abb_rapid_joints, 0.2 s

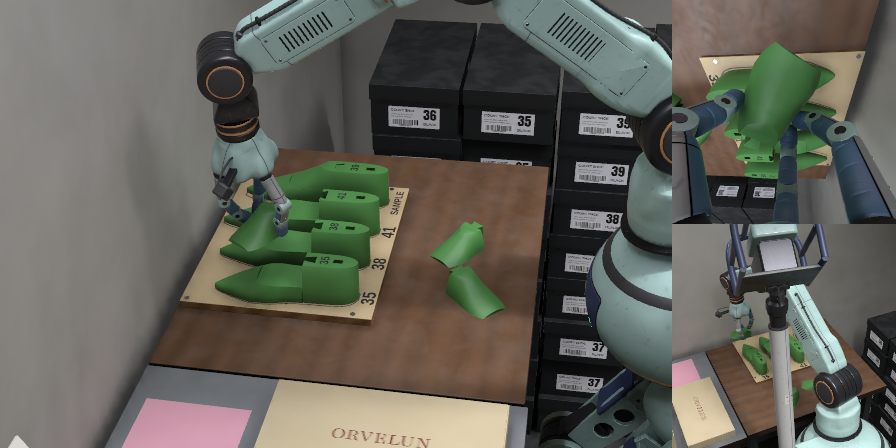R joints -14 35 76 -9 66 51, 545 110 972, -6 -13 -99, 84 -54 2, 36, tips 0 -49 147, 8 13 148, -9 12 148. Torso joints 265. Base. Camera 113 1403 1858, 20 -81 -56, -98 -21 -4
MoveAbsJ [-14.1,35.3,75.6,-9.1,66.4,50.6], vmax, fine, tool0;
g_MoveTo 36.4;
Set_thumb [0.0,-48.5,147.0];
Set_index [7.9,13.1,148.3];
Set_middle [-9.2,11.5,148.2];
Set_torso [265.2];
Set_base [0.0,0.0,0.0];

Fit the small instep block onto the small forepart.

MoveAbsJ [-12.0,34.1,77.6,-7.0,67.3,65.6], vmax, fine, tool0;
g_MoveTo 21.6;
Set_thumb [0.0,-14.9,138.1];
Set_index [1.6,-9.4,140.2];
Set_middle [-4.1,-8.8,141.2];
Set_base [-0.1,0.0,0.0];
